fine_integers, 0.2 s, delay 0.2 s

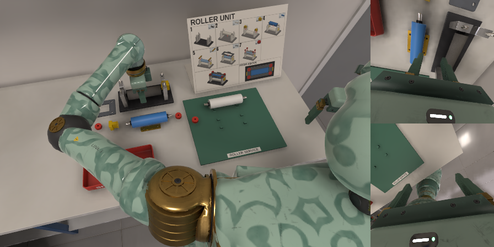R 350 -176 1068, 0 0 -100, -9 -100 0, 110. L 486 419 974, -1 -1 -100, 96 29 -1, 44. Base. Camera -5 225 1584, 52 3 -85, 7 -100 0
34991,-17646,106758,-31359,1365,64,11000,48636,41865,97409,-18665,-25249,129,4415,0,0,0

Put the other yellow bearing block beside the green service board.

35019,-17661,106743,-31348,1364,75,11000,55803,35634,99140,-18639,-25218,13,4415,-1,-5,0
